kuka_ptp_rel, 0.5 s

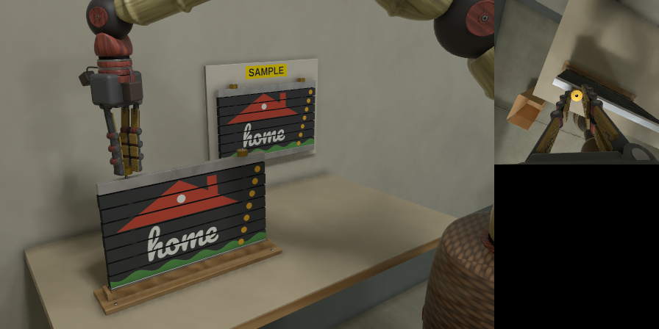R joints -23 39 13 54 0 73 -166, 729 301 296, 0 0 -100, 16 -99 0, 23. Torso joints 209. Base. Camera 20 820 538, 59 -76 -29, -80 -61 -2

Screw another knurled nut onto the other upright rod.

PTP_REL {A1 0.02, A2 0.07, A3 0.14, A4 0.10, A5 0.02, A6 -0.29, A7 5.71}
GRIP(0.0)
